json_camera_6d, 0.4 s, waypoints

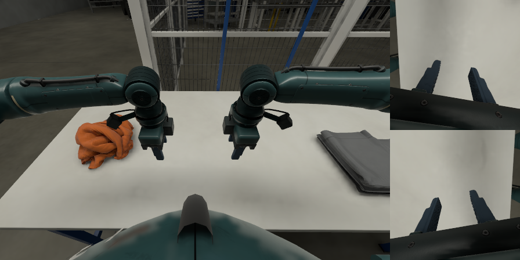R 115 50 445, -1 64 77, -1 77 -64, 51. L -100 52 449, 0 64 77, 1 -77 64, 50. Base. Head 0 45. Camera 1336, 0 -71 -71
{"right": {"position": [0.115, 0.050, 0.445], "rotation": [1.000, 0.015, 0.002, -0.011, 0.771, -0.636], "gripper": 0.051}, "left": {"position": [-0.100, 0.052, 0.449], "rotation": [-1.000, -0.010, 0.005, 0.011, -0.765, 0.644], "gripper": 0.050}, "base": [0.000, 0.000, 0.000], "head": [0.001, 0.785]}

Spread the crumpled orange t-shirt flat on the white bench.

{"right": {"position": [0.115, 0.050, 0.445], "rotation": [1.000, 0.014, 0.001, -0.010, 0.780, -0.626], "gripper": 0.051}, "left": {"position": [-0.100, 0.052, 0.449], "rotation": [-1.000, -0.010, 0.005, 0.011, -0.774, 0.633], "gripper": 0.050}, "base": [0.004, 0.067, 0.000], "head": [0.001, 0.785]}
